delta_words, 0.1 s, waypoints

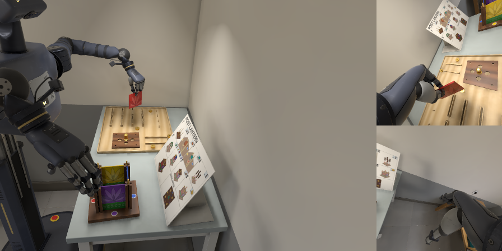R -211 400 417, 0 100 0, 96 0 -27, 96, tips 15 -12 123, 21 106 124, 4 106 125, -13 107 122, -28 104 102. L -241 584 1321, 0 100 0, -84 0 54, 0, tips 15 -38 125, 16 -53 126, 7 -44 69, -10 -41 61, -21 -40 55. Base. Camera 817, 6 50 86, 99 -11 0

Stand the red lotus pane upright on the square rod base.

R right 0 tipaway 0t500500500 L left 2 up 7 near 42 cw 10t502495499i501504498m500500500r499499499l500500500 B500500501
